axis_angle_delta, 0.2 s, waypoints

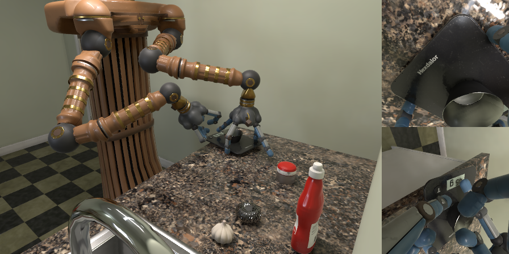R 519 -17 65, 13 68 -72, 79 37 49, 14, tips 0 1 178, 35 0 132, 0 34 132, -34 0 132. L 673 33 20, -5 0 -100, -20 -98 1, 166, tips 0 91 180, 145 0 159, 0 -95 179, -145 0 159. Camera 1144 -898 505, -59 72 -37, 78 63 -1

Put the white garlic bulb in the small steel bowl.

right position: -1.0 -4.8 2.0; rotation: 0.55 0.34 0.76 0.2; gripper: 1.5; thumb: 0.0 -0.1 0.0; index: 0.0 0.0 0.0; middle: 0.0 0.0 0.0; ring: 0.0 0.0 0.0
left position: 0.0 0.1 0.0; rotation: 0.94 -0.32 0.07 0.5; gripper: 15.1; thumb: 0.0 -0.6 0.1; index: 0.3 0.0 -0.2; middle: 0.0 0.5 0.1; ring: -0.3 0.0 -0.2
